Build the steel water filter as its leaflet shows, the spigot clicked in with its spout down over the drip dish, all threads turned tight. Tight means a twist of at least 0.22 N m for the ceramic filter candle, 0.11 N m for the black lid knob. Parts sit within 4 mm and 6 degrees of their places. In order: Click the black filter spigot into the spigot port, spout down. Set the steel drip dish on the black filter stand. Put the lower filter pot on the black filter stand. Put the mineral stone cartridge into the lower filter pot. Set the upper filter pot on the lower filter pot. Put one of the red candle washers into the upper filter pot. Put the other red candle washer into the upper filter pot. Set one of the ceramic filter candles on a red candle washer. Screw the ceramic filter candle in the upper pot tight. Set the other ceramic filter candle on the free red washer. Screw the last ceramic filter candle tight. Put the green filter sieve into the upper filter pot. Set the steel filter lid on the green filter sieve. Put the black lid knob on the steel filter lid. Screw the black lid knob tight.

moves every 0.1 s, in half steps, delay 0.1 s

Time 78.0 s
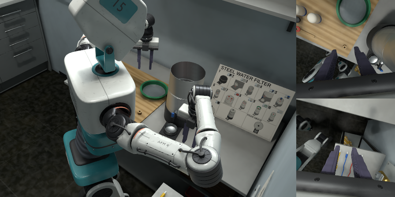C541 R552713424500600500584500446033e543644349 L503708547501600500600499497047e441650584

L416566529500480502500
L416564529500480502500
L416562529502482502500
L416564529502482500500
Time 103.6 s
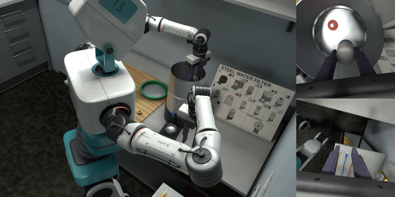C541 R552713424500600500584500445033e543644350 L569710523501600501579499561047e499643550

L494508501
L495508503
L493506505
L495508505
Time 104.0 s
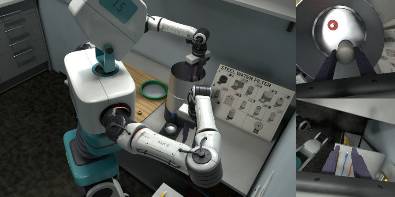C541 R552713424500600500584500445033e543644350 L569710523502600500579499561047e498643551

L499508506
L500508508
L503508507
L505508507
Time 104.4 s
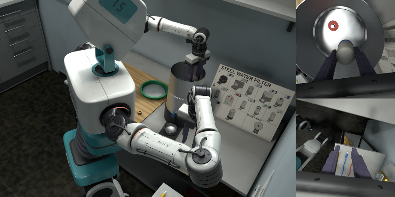C541 R552713424500600500584500445033e543644350 L569710524501600499579500561047e498643551

L505508505
L505508503
L508508502
L508506500
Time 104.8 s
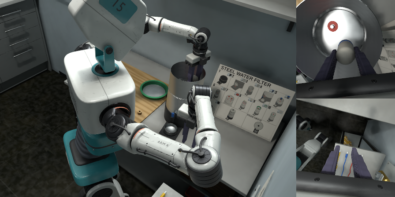C541 R552713424500600500584500446033e543644350 L569710524500600499579501561047e499643550

L504506499
L500500500
L500500500
L500502500
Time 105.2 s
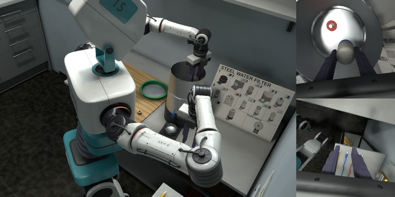C541 R552713424500600500584500446033e543644350 L570711524500600500579500561047e499644550

L500506500
L500508500
L500508502498500500500
L500510500498500502500
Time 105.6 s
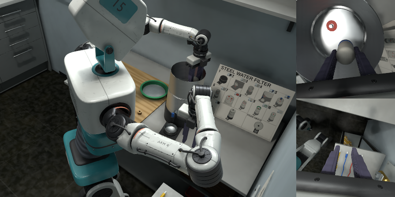C541 R552713424500600500584500445033e543644350 L570712524500600500579500561046e499644550

hold
L500510502500500502500
L498508502
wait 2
L500500500500500500500
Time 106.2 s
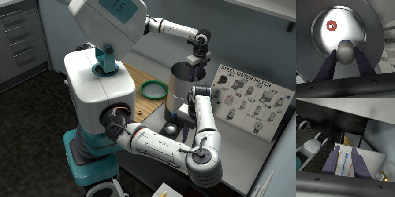C541 R552713424500600500584500446033e543644350 L570712524500600500579500561046e499644550

hold
hold
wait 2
L500500500500544500500
L500500500500588500500
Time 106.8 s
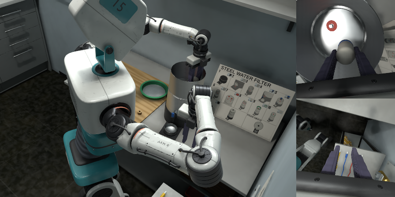C541 R552713424500600500584500445033e543644350 L570712524500600500587500550046e499645550

L500500500500602500500
L500500500500604500500
L500500500500604500500
L500500500500602500500
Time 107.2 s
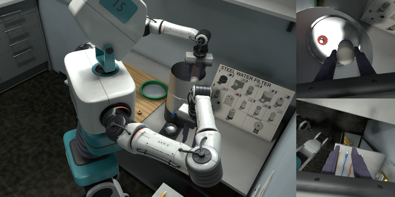C541 R552713424500600500584500446033e543644350 L570712524500600500596500473046e500647550

L500500500500602498500
L500500500500604498500
L500500500500604498500
L500500502498604498500
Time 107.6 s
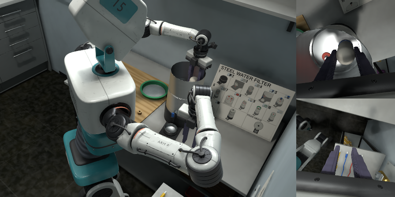C541 R552713424500600500584500445033e543644350 L570712524500600500557500418046e500649551

L500500502498604498500
L502500500498602498500
L502500500498602500500
L502500500498604498500
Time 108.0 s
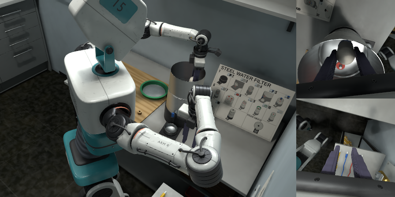C541 R552713424500600500584500445033e543644350 L570712524500600500472500404046e501651551

L500500500498604498500
L500500500498604500500
L500500500498604500500
L500500500498602500500
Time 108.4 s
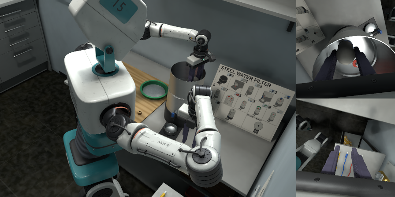C541 R552713424500600500584500446033e543644350 L570712524500600500411500454046e501652551

L500500502498602500500e497500503
L500500502498604500500
L502500500498604500500
L502500500500604500500
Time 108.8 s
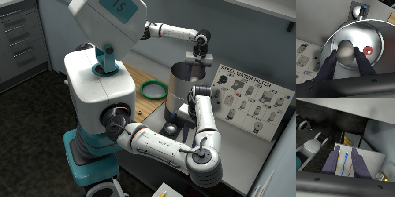C541 R552713424500600500584500445033e543644350 L570712524500600500402500521046e500652552

L500500500500604500500
L500500502498602500500
L500500502498602500500
L500500500500604500500
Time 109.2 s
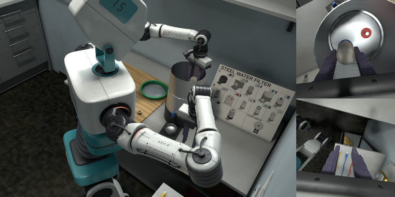C541 R552713424500600500584500445033e543644350 L570712524500600500446500584046e501654552

L500500500500604500500
L502500500500596500500
L500500500500560500500
hold
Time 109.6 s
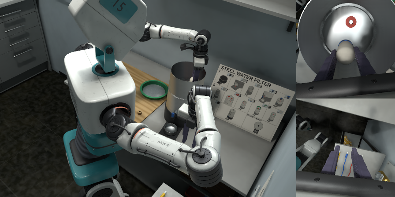C541 R552713424500600500584500446033e543644350 L570713524500600500516500599046e501655552

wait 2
L500498500500500500510
L500496500
hold
L500496500500492500500
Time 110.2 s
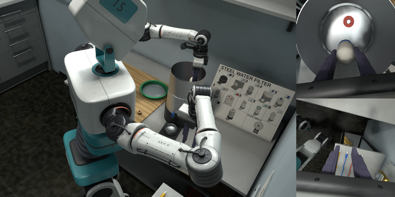C541 R552713424500600500584500446033e543644350 L570712524500600500520500598050e501655552

L500498500500454502500
L500500500500414502500
L500502500500398500500
L500502500500394500500e496490501
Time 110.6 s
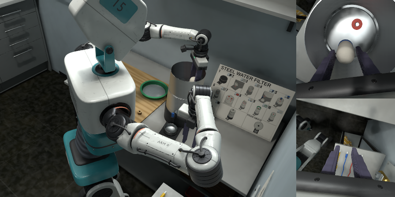C541 R552713424500600500584500445033e543644350 L570712524500600500466500594056e501654551

L500500500500392500500
L500498500500392500500
L500500500498394500500
L500500500498394500500
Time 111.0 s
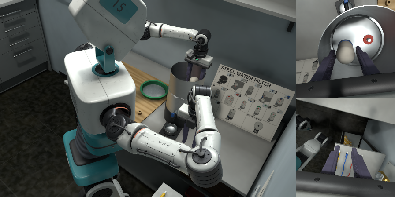C541 R552713424500600500584500445033e543644350 L570712524500600500408500539056e500653552

L500500500500394502500
L500500500500394502500
L500500500500392500500
L500500500500392500500
